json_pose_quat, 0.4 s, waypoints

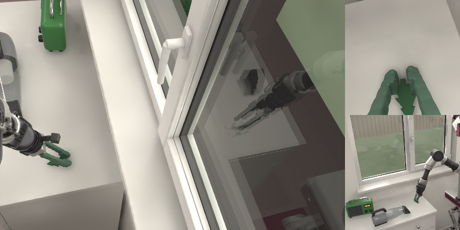R 297 459 19, 50 1 -86, 0 -100 -1, 13. Camera 297 -119 1174, 29 49 -83, 95 -28 16
{"arm": {"position": [0.297, 0.459, 0.019], "rotation": [0.004, -0.965, 0.000, -0.261], "gripper": 0.013}}

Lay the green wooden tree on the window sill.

{"arm": {"position": [0.297, 0.459, 0.017], "rotation": [0.004, -0.966, 0.001, -0.260], "gripper": 0.006}}
